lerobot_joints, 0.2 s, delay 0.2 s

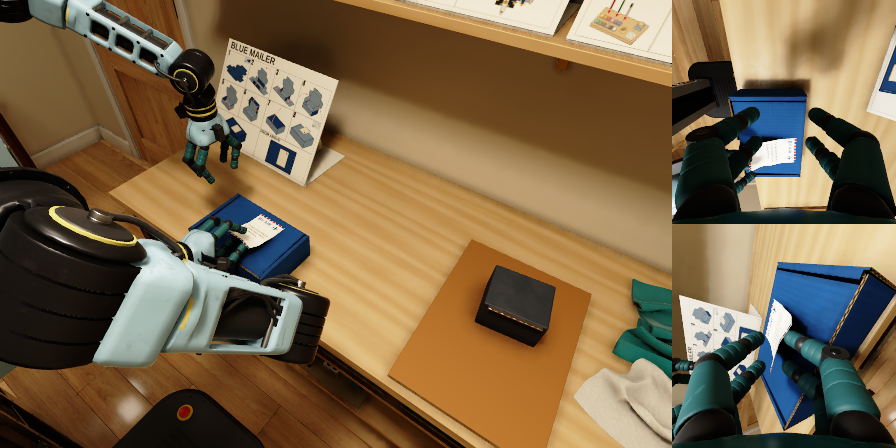R joints 38 18 -105 107 -26 -95 -92, 383 1 103, 87 1 -49, -48 -26 -84, 19, tips 18 -28 131, 19 8 132, -19 4 130, -19 -30 131. L joints 106 29 -127 97 -78 60 58, 476 133 184, 0 0 -100, 100 -4 0, 50, tips 18 33 131, 19 -33 131, -19 -33 131, -19 33 131. Torso joints 811. Base. Camera 50 -493 743, 57 40 -72, 58 -81 2
{"right_j1.pos": 38.4, "right_j2.pos": 18.1, "right_j3.pos": -105.0, "right_j4.pos": 107.2, "right_j5.pos": -26.2, "right_j6.pos": -94.5, "right_j7.pos": -91.7, "right_grip.pos": 17, "right_thumb_x.pos": 18.5, "right_thumb_y.pos": -27.7, "right_thumb_z.pos": 131.2, "right_index_x.pos": 18.6, "right_index_y.pos": 7.6, "right_index_z.pos": 132.2, "right_middle_x.pos": -18.6, "right_middle_y.pos": 4.5, "right_middle_z.pos": 130.5, "right_ring_x.pos": -18.6, "right_ring_y.pos": -29.5, "right_ring_z.pos": 130.9, "left_j1.pos": 105.9, "left_j2.pos": 29.2, "left_j3.pos": -127.0, "left_j4.pos": 97.0, "left_j5.pos": -78.1, "left_j6.pos": 59.9, "left_j7.pos": 57.6, "left_grip.pos": 45, "left_thumb_x.pos": 18.5, "left_thumb_y.pos": 33.0, "left_thumb_z.pos": 131.0, "left_index_x.pos": 18.6, "left_index_y.pos": -33.1, "left_index_z.pos": 130.9, "left_middle_x.pos": -18.6, "left_middle_y.pos": -32.9, "left_middle_z.pos": 131.0, "left_ring_x.pos": -18.6, "left_ring_y.pos": 33.2, "left_ring_z.pos": 131.1, "t1.pos": 811.2, "forward.pos": 0.0, "left.pos": 0.0, "turn_left.pos": 0.0}

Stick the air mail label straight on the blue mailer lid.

{"right_j1.pos": 38.0, "right_j2.pos": 18.0, "right_j3.pos": -105.4, "right_j4.pos": 106.5, "right_j5.pos": -26.5, "right_j6.pos": -94.2, "right_j7.pos": -91.2, "right_grip.pos": 17, "right_thumb_x.pos": 18.5, "right_thumb_y.pos": -27.9, "right_thumb_z.pos": 131.2, "right_index_x.pos": 18.6, "right_index_y.pos": 7.4, "right_index_z.pos": 132.2, "right_middle_x.pos": -18.6, "right_middle_y.pos": 3.7, "right_middle_z.pos": 130.4, "right_ring_x.pos": -18.6, "right_ring_y.pos": -29.9, "right_ring_z.pos": 131.0, "left_j1.pos": 105.9, "left_j2.pos": 29.2, "left_j3.pos": -127.0, "left_j4.pos": 97.0, "left_j5.pos": -78.1, "left_j6.pos": 59.9, "left_j7.pos": 57.6, "left_grip.pos": 45, "left_thumb_x.pos": 18.5, "left_thumb_y.pos": 32.8, "left_thumb_z.pos": 130.9, "left_index_x.pos": 18.6, "left_index_y.pos": -33.2, "left_index_z.pos": 130.8, "left_middle_x.pos": -18.6, "left_middle_y.pos": -33.0, "left_middle_z.pos": 130.9, "left_ring_x.pos": -18.6, "left_ring_y.pos": 32.8, "left_ring_z.pos": 131.1, "t1.pos": 811.2, "forward.pos": 0.0, "left.pos": 0.0, "turn_left.pos": 0.0}
